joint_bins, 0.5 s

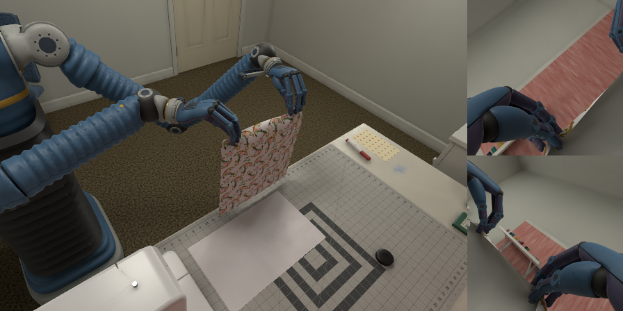R joints 88 -13 -86 88 -4 -63 81, 653 534 335, 65 46 -60, 45 40 80, 0, tips 15 36 144, 24 47 143, 6 45 144, -10 42 138. L joints 24 40 42 101 78 -68 -32, 654 749 337, 75 -18 -63, -61 15 -78, 0, tips 15 -33 144, 24 -44 143, 6 -45 143, -10 -42 138. Torso joints 312. Camera 1075 167 827, -53 47 -71, 61 79 7

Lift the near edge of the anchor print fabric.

118 128 121 98 118 156 136 0 128 128 128 128 128 128 128 128 128 128 128 128 138 118 109 102 124 145 103 0 128 128 128 128 128 128 128 128 128 128 128 128 129
